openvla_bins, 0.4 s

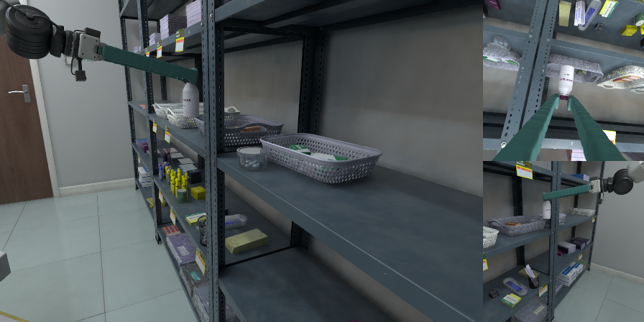R -176 -275 939, 80 7 59, -56 -23 79, 28. Camera 644, 1 -96 -27

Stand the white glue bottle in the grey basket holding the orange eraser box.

184 110 169 128 128 128 0
